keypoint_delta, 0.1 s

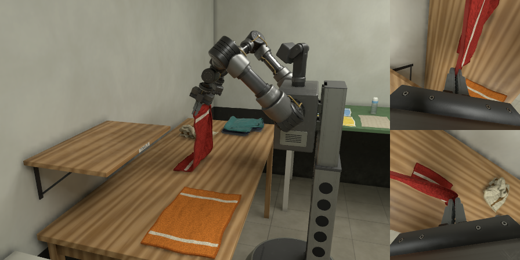R 68 436 1865, -38 91 13, -31 -26 91, 4. L -8 436 1639, -38 92 12, 87 40 -29, 3. Base. Camera 765, -1 31 95, 100 2 0

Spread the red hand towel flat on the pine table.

R510515496510502502512506494 L511514497514505495505503498 B500500500
